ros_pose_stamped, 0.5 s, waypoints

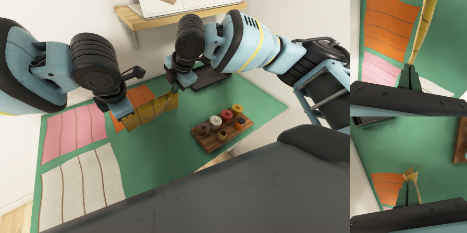R 537 -137 162, 27 10 -96, -90 -31 -29, 2. L 479 61 167, 28 9 -96, -92 -28 -29, 2. Base. Head -19 54. Camera 197 -23 478, 55 -19 -81, -32 -95 0
right_pose: {position: {x: 0.5370, y: -0.1372, z: 0.1623}, orientation: {x: -0.806, y: 0.574, z: -0.084, w: 0.119}}
right_gripper: {position: 0.0020}
left_pose: {position: {x: 0.4794, y: 0.0615, z: 0.1668}, orientation: {x: -0.795, y: 0.589, z: -0.085, w: 0.120}}
left_gripper: {position: 0.0020}
base: {forward: 0.0000, left: 0.0000, turn_left: 0.000}
head: {pan: -0.330, tilt: 0.948}

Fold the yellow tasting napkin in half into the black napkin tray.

right_pose: {position: {x: 0.6049, y: -0.1635, z: 0.1621}, orientation: {x: -0.799, y: 0.530, z: -0.156, w: 0.237}}
right_gripper: {position: 0.0030}
left_pose: {position: {x: 0.5340, y: 0.0307, z: 0.1694}, orientation: {x: -0.791, y: 0.541, z: -0.155, w: 0.240}}
left_gripper: {position: 0.0030}
base: {forward: 0.0001, left: -0.0001, turn_left: 0.000}
